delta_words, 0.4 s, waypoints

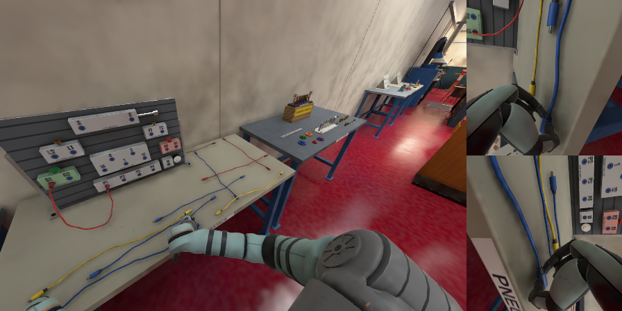R -126 635 381, 44 82 36, -63 -1 78, 5, tips 15 25 91, 15 49 93, 5 37 54. L -504 635 80, -45 82 -36, 62 -1 -78, 5, tips 15 -26 91, 15 -50 92, 6 -38 54. Base. Head -38 31. Camera 639, 3 57 82, 100 -5 0

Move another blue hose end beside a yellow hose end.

R up 9 tipaway 0 open 10t499495500i499509499m500500504 L up 8 open 9t499505500i499493500m500501504 B500500500
